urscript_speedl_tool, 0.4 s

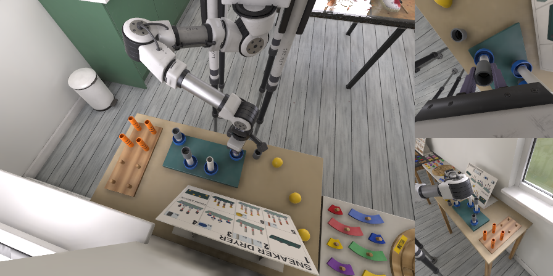R 80 687 288, 0 100 0, -52 0 -86, 32. Base. Camera 815, -5 90 43, 100 6 0

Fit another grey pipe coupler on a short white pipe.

speedl(in_tool([0.000, 0.000, 0.051, 0.00, 0.00, 0.00]), a=5)
rq_move(211)
set_base([0.000, 0.000, 0.000])
